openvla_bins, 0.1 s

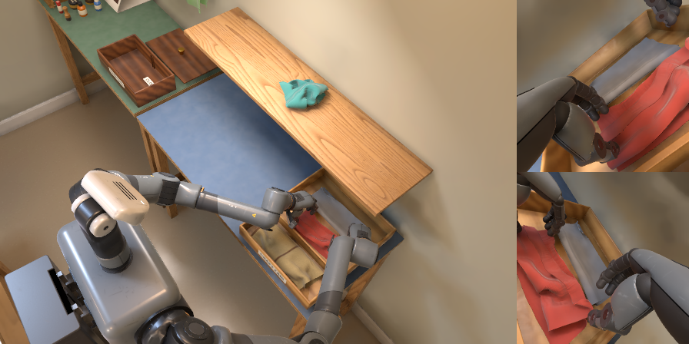R 305 237 1473, -3 51 86, 28 -82 50, 34, tips 17 22 123, 26 72 124, 6 72 124, -15 73 121. L 161 152 1586, 7 55 83, -82 50 -27, 44, tips 17 -16 123, 26 -77 125, 6 -77 124, -15 -77 121. Base. Camera 2259, 5 -57 -82

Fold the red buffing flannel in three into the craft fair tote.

127 129 130 126 128 130 90 128 128 128 128 128 128 128 128 128 128 128 128 128 128 128 128 128 128 118 128 128 128 128 128 128 128 128 128 128 128 128 128 128 128
